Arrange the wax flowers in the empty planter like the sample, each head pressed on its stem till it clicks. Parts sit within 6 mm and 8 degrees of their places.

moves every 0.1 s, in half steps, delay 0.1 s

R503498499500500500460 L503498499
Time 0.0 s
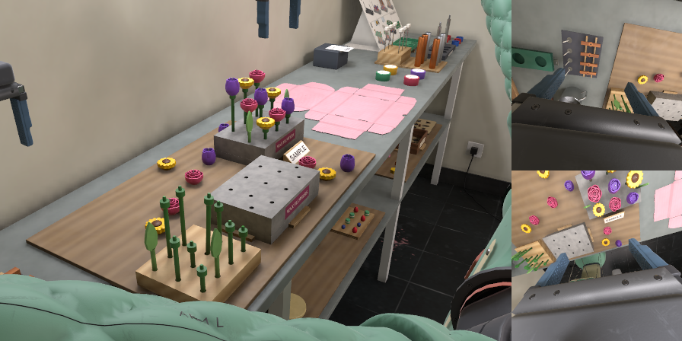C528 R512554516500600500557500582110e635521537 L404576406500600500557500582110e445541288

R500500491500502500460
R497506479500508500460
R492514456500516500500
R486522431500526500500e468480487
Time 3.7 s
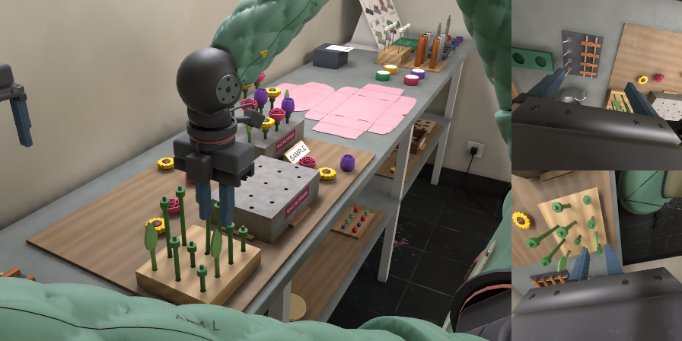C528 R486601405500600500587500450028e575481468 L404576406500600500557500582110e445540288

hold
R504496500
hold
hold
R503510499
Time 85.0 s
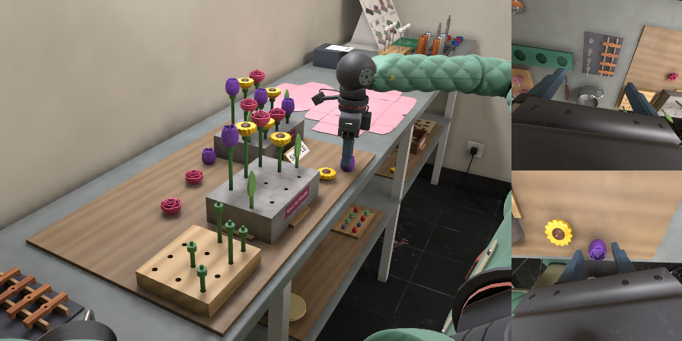C528 R556631513500600499526500597052e674591553 L395571387500600500557500582110e448544275

R501508498e490498502
Re492498503
R501498498
hold
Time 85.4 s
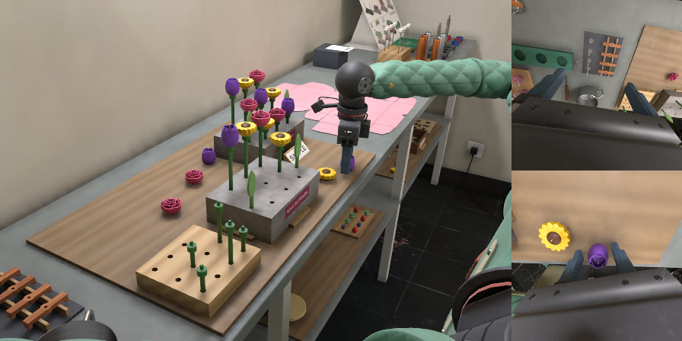C528 R556634513500600499526500597052e675591552 L395571387500600500557500582110e448544275

hold
hold
R503496499500500500475
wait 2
R501498498
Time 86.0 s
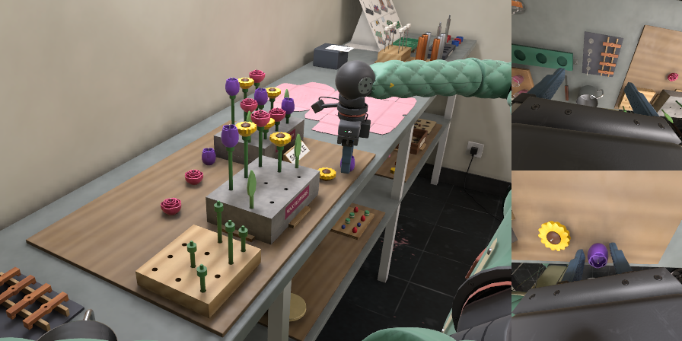C528 R556634513500600499526501597035e675591552 L395571387500600500557500582110e448544275

hold
hold
R501490498500500500493
R501474498500500500504
R495452491
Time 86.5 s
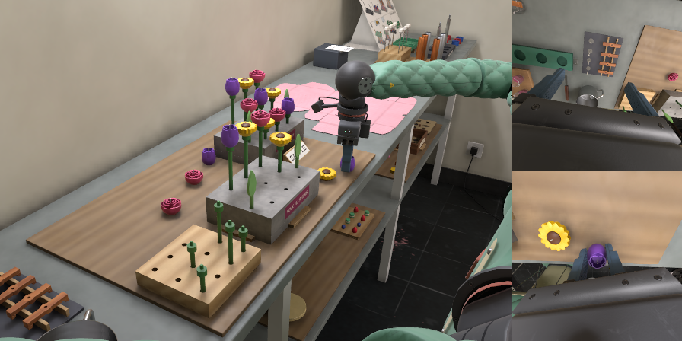C528 R556633513500600499526501597031e675591552 L395571387500600500557500582110e448544275

R486430478502502501500
R475418459502504501504
R462422440500506500500e417462521
R453434427e398458520
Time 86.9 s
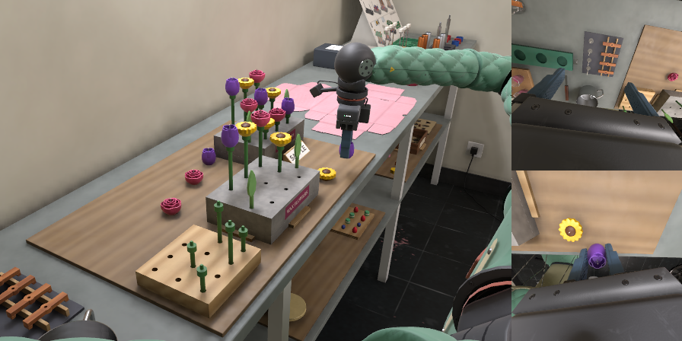C528 R553621509500600500527500596031e668588554 L395571387500600500557500582110e448544275

R446442417500506500500e383458518
R443452414500506500500e379458514
R443460414500508500500
R442462408500508500500
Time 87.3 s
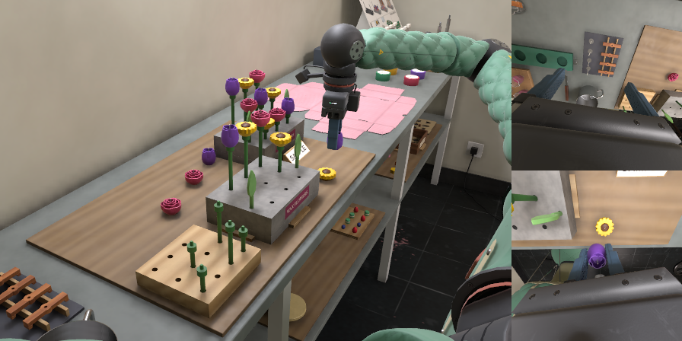C528 R542610493500600500531500595031e647579557 L395571387500600500557500582110e448544275

R442468408500506500500e375462498
R440470407499506502500e375460489
R440474407497508501500e374460481
R441476410498508499500e375462474
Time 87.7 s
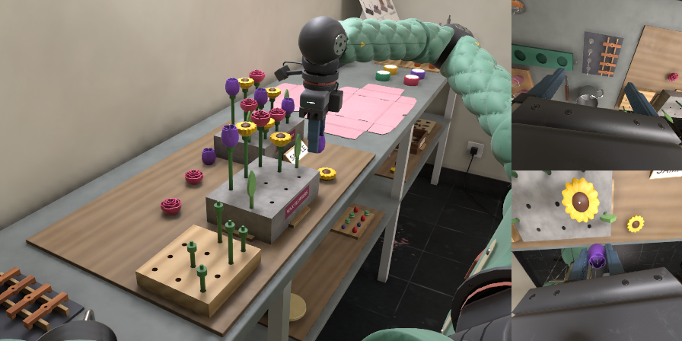C528 R530603474500600501536499593031e621569556 L395571387500600500557500582110e448544275

R442478411500506500500e379464470
R442480408499506502500e378468463
R442482408499506502500e383472458
R441484410499508502500e387472453
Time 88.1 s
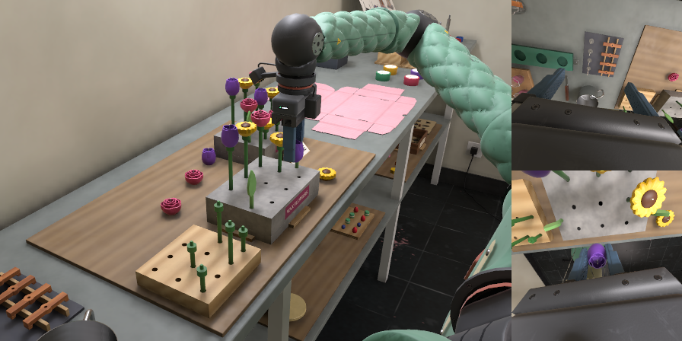C528 R517599455501600500540499591031e597560550 L395572387500600500557500582110e448544275

R442486408499508502500e388472447
R442486408499508502500e390476442
R442488411500506500500e396480440
R442488413500506500500e402480436
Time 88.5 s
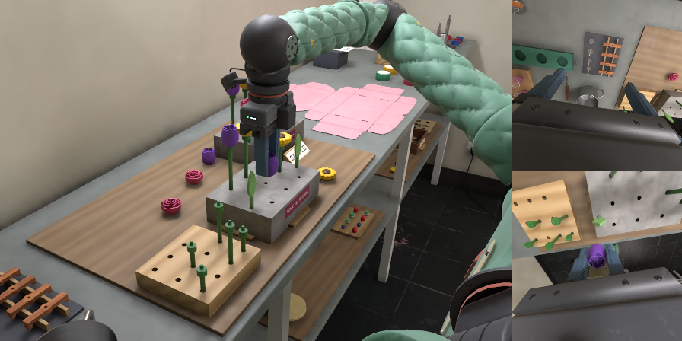C528 R504596436501600500546499589031e574553539 L395572387500600500557500582110e448544275

R447490420499506502500e414484439
R457492431499506502500e429490449
R470492451499504502500
R481494469
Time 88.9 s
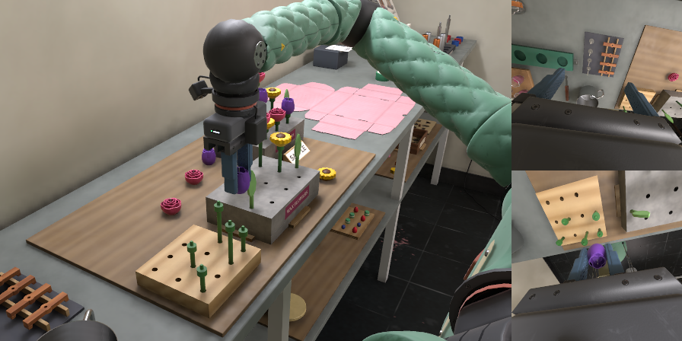C528 R492595417501600501550499587031e555547524 L395571387500600500557500582110e448544275

R492496485499502502500
R498498495
hold
hold
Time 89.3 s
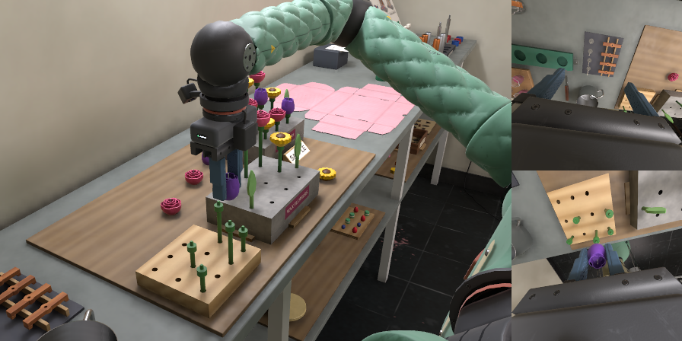C528 R490595414500600500551500586031e553547523 L395571387500600500557500582110e448544275

hold
hold
R506498501
hold
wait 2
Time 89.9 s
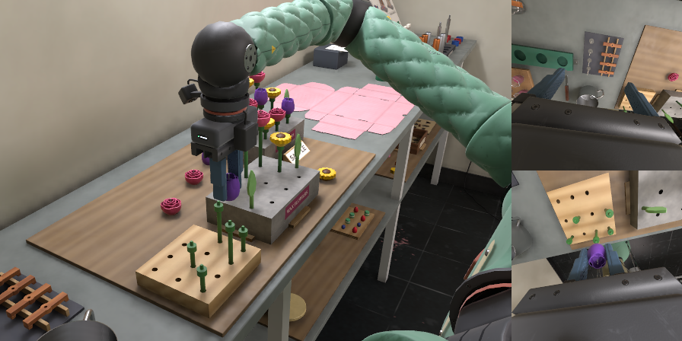C528 R490595414500600500551500586031e553547523 L395572387500600500557500582110e448544275

R504512500
R505528498
R504540497500498500500
R504540497
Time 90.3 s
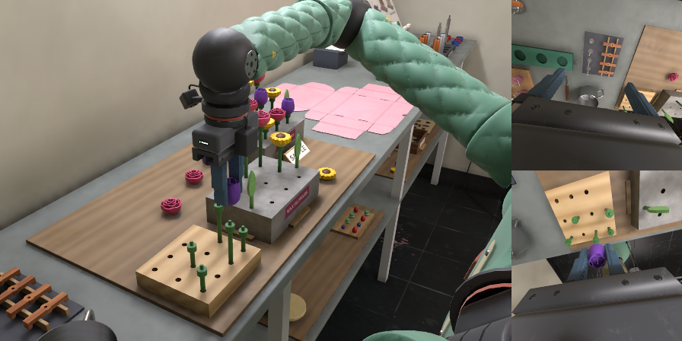C528 R490599414500600500551500586031e552550523 L395571387500600500557500582110e448544275

R503534499
R504524500e495516502
R504516500
R504514500
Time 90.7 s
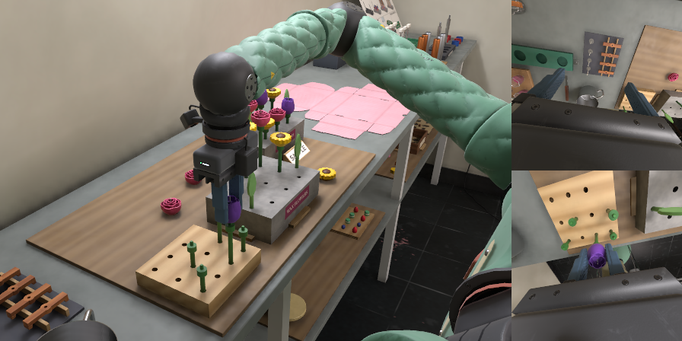C528 R490605414501600500550500587031e551552524 L395572387500600500557500582110e448544275

R502514501
R502514501
hold
hold
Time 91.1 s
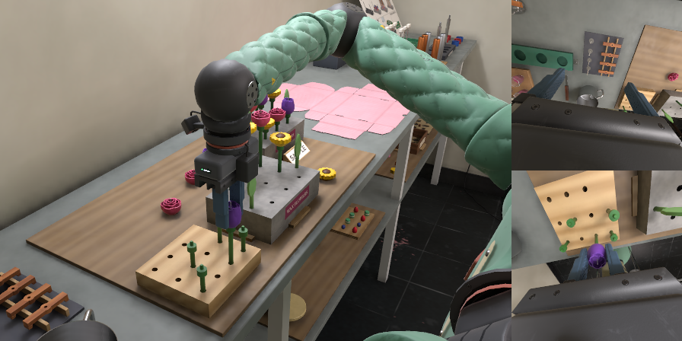C528 R490607414500600500550500587031e551553524 L395571387500600500557500582110e448544275

R502498501
R502480501
R504446502
R507412503e511464494
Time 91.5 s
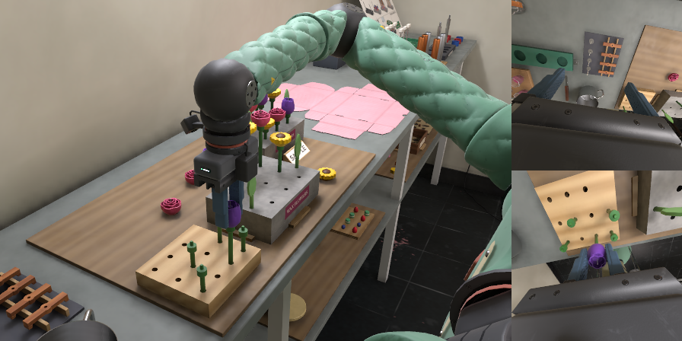C528 R490606414501600500550499587031e551553524 L394572387500600500557500582110e448544276

R517396510e523456498
R525396523e534462507
R537408544e549476523
R545426563e562490538
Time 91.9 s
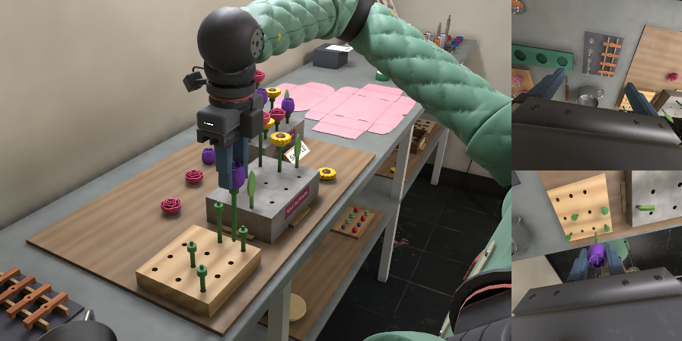C528 R493585417500600500550500587031e560542525 L395571387500600500557500582110e448544275

R552452582e574506550
R551472593e580520555
R545490601e581532558
R535504603e576542556
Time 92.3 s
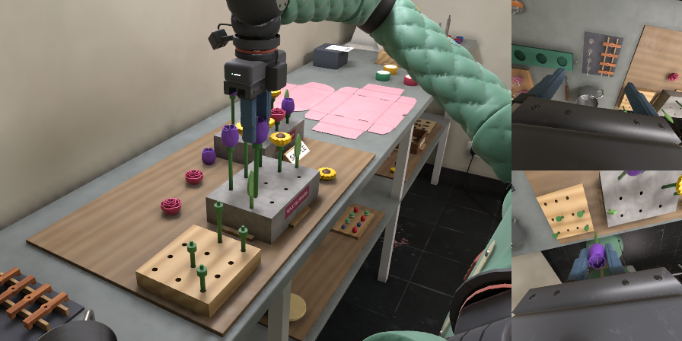C528 R502577432500600500550500587031e573543534 L395571387500600500557500582110e448544276

R525516607e573550552
R515524604e565552544
R505526597e554550536
R498526590e545544530
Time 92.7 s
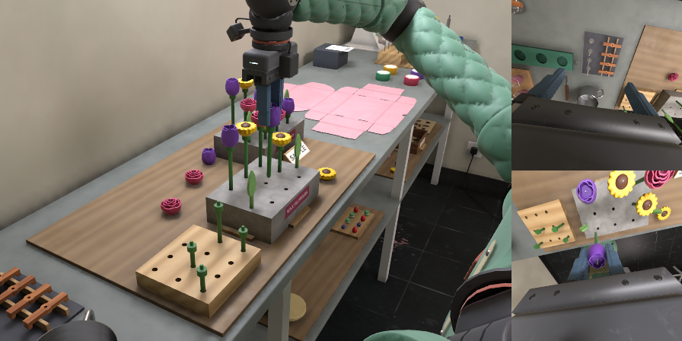C528 R507580456500600500550500587031e593553546 L395572387500600500557500582110e448544275

R495520566
R496514547
R499506526
R501502512
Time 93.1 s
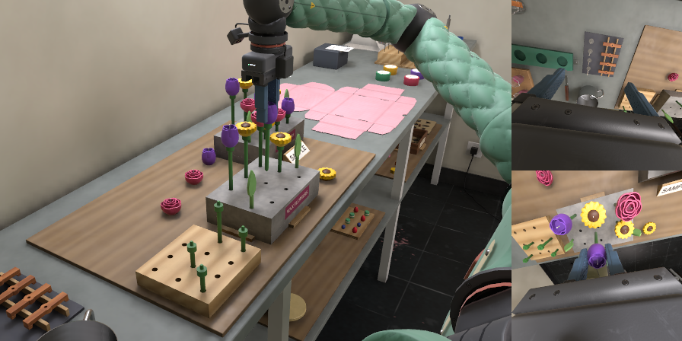C528 R506585469500600500550500587031e598558549 L395571387500600500557500582110e448544275

hold
hold
hold
R503510499502500501500
R503522499504502500500
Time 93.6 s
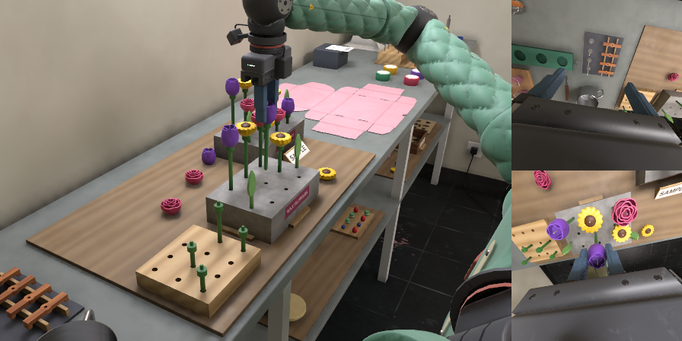C528 R505585470500600500550500587031e598558550 L395571387500600500557500582110e448544275

R503532499
R503532499
R504526502
R504518502
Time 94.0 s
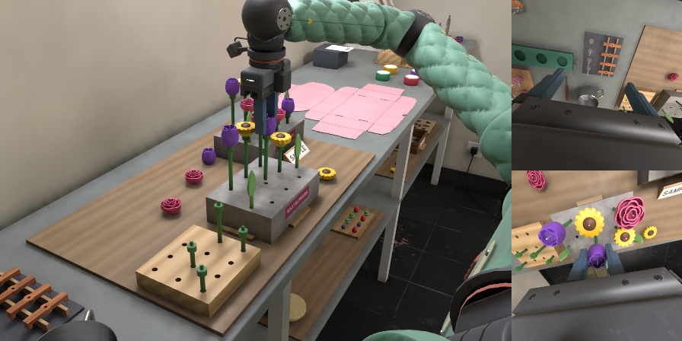C528 R505592470501600502551498586031e597561550 L395572387500600500557500582110e448544275

R504518500
R503522499e495512502
R503532499e495516502
R502538501e494522504
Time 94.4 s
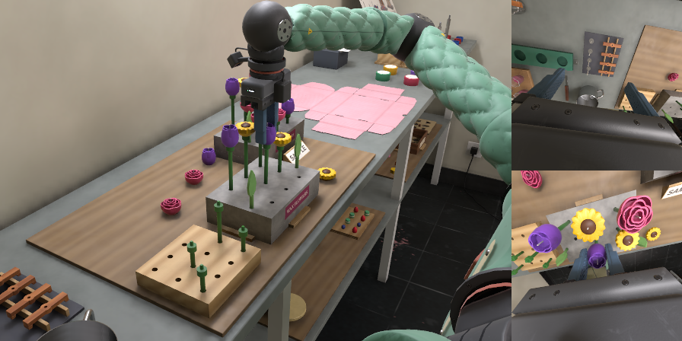C528 R505597470501600502551498586031e598563551 L395571387500600500557500582110e448544275

R502534501
R503520499
R504510500
hold
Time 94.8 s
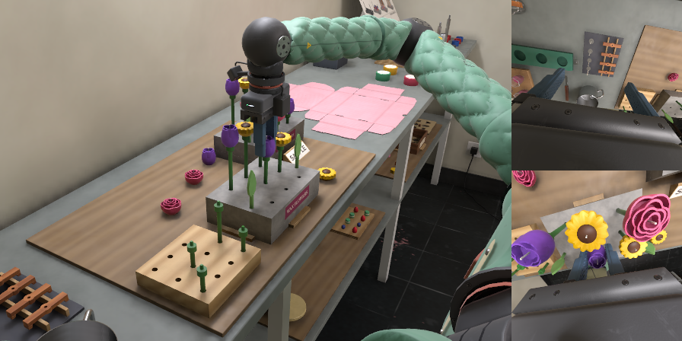C528 R505603470501600502551498586031e598566552 L395572387500600500557500582110e448544275

hold
hold
R502500501500500500510
R503500499500500500509
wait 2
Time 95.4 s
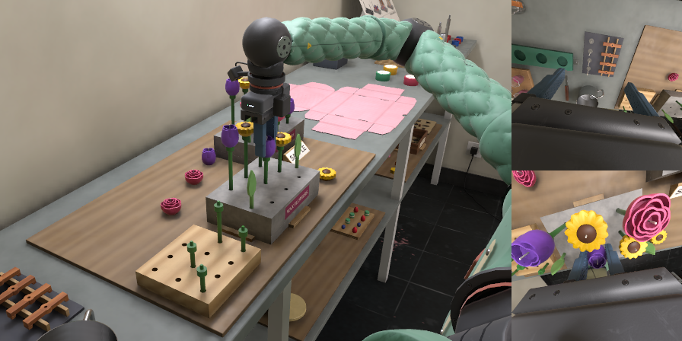C528 R505603470501600502551498586041e598566552 L395572387500600500557500582110e448544275

hold
hold
hold
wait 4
Re497492496
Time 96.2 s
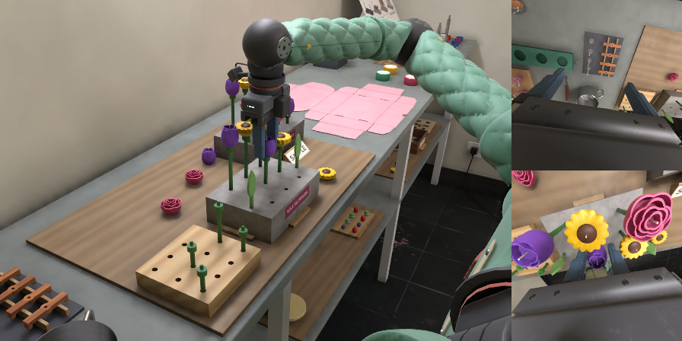C528 R505604470501600502551498586040e598566552 L395571387500600500557500582110e448544275

Re505470494
Re511450490
Re513442486
Re511446485
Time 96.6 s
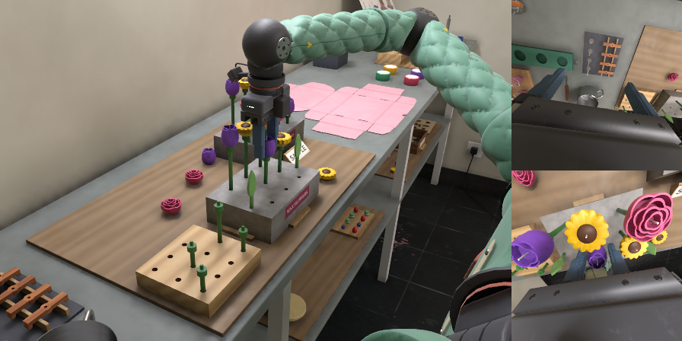C528 R505604470501600502551498586040e600560551 L395571387500600500557500582110e448544275

Re509448485
Re509446482
Re508446479
Re508448479
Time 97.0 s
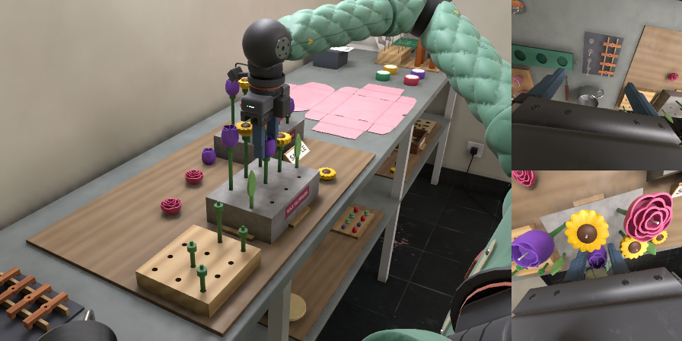C528 R505604470501600502551498586040e604547547 L395572387500600500557500582110e448544275

Re505446476
Re504444473
Re504446473
Re503446470
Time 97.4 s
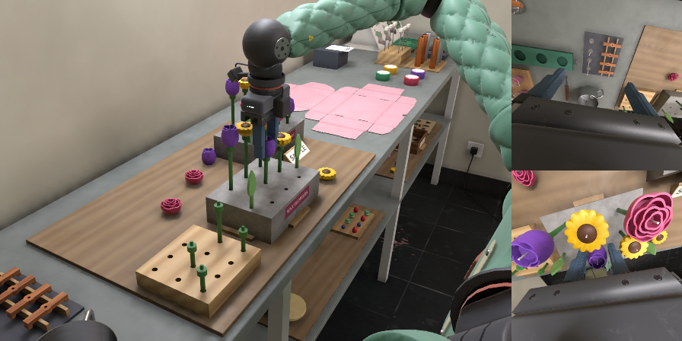C528 R505604470501600502551498586040e607535542 L395571387500600500557500582110e448544275

Re499448469
Re498446466
Re497446463
Re495456469
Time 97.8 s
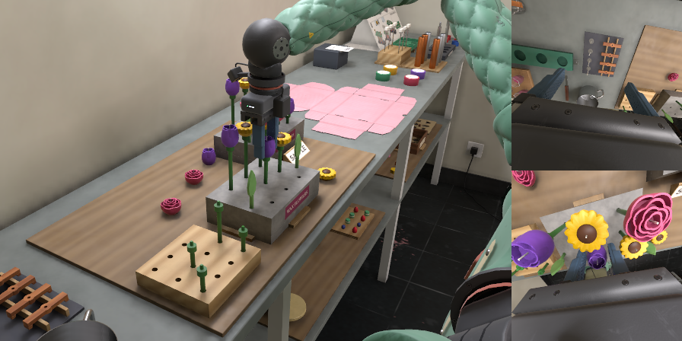C528 R505604470501600502551498586040e609523536 L395571387500600500557500582110e448544275

hold
R504498502
hold
hold
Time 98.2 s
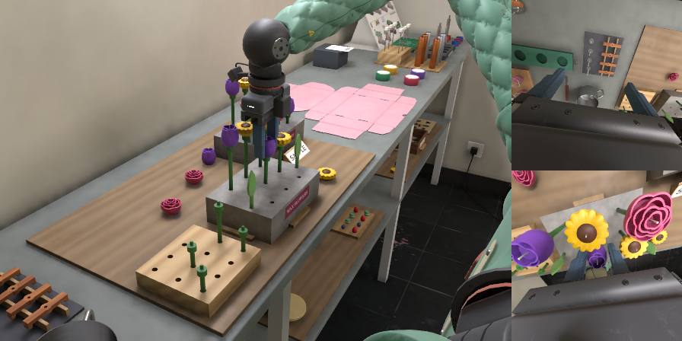C528 R505604470501600502551498586040e610517532 L395572387500600500557500582110e448544275

hold
R503484499
R503466499
R502436501e503484488
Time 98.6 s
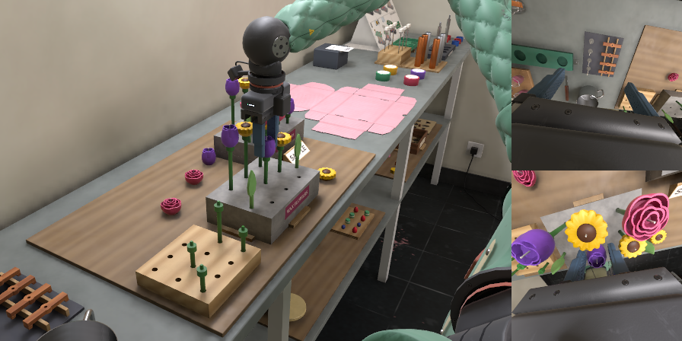C528 R505602470501600502551498586040e611517532 L395572387500600500557500582110e448544275

R498414504500502500500e509476482
R489406508500510500500e503474479
R479414517500516500500e491478481
R467438524500524500500e477484483
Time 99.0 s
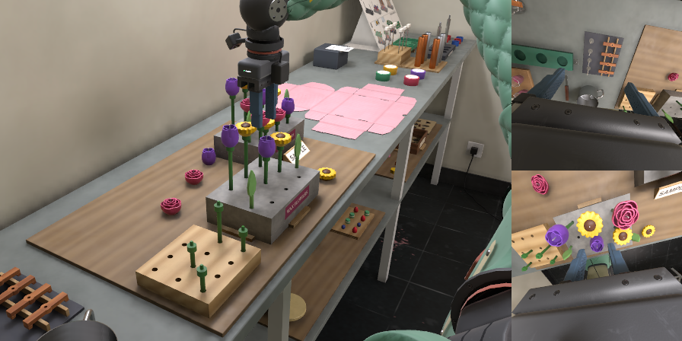C528 R503583471501600502556498583040e614511528 L395571387500600500557500582110e448544275

R458460533500530500511e469488486
R455486539500536500500e462494487
R454502540499536502500e460498490
R455516543499538502500e459504494
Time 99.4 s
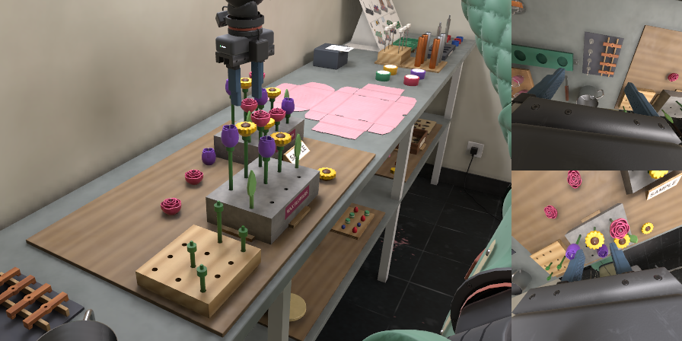C528 R494579478502600502572498570051e611508525 L395572387500600500557500582110e448544275

R459522545499538502500e457508497
R462532548500538500500e456512499
R466538548502536501500e458514500
R467544551501536503500e459526512
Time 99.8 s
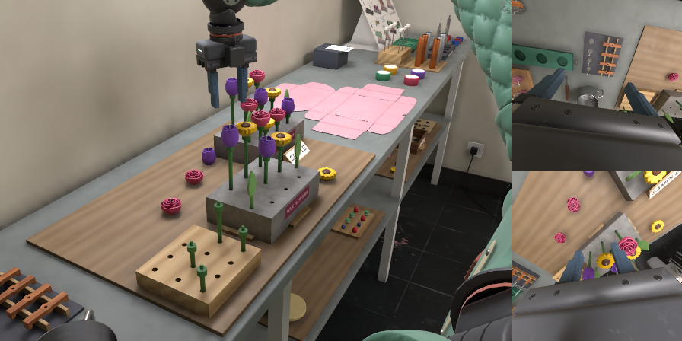C528 R485585487502600501588498548051e605509524 L395571387500600500557500582110e448544275

R470546550499538502500e460548528
R472552555499538502500e460552530
R474554556499536502500e463544522
R476556555501538503500e466558530
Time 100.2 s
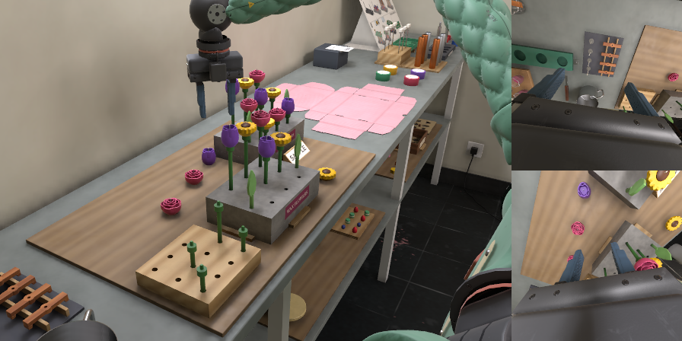C528 R477597499501600500598499520051e599517529 L395572387500600500557500582110e448544275

R480562557502538501500e468562531
R483570560500538500500e468558527
R484568561499536502500e471564533
R488568558501534503500e476566533
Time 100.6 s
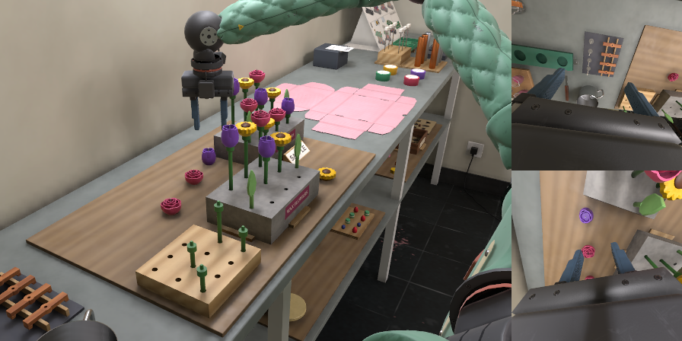C528 R473609510501600500600499495051e595525534 L395571387500600500557500582110e448544275

R491560551501528503500e477550520
R496546538499522502500
R499532526500516500500e482538514
R501518516e483540516
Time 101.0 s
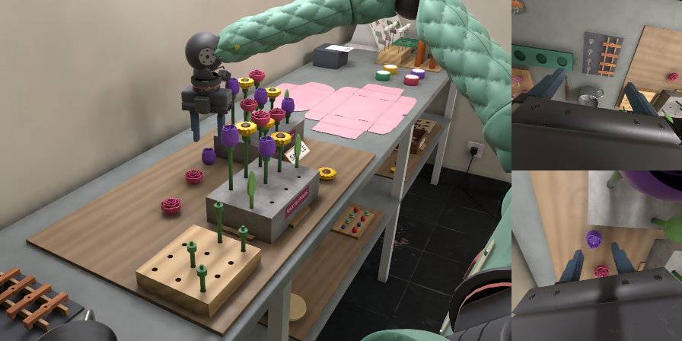C528 R471621519500600499597500476051e594535539 L395572387500600500557500582110e448544275

R501510507502504501500e487536514
R503502504
hold
R502496501
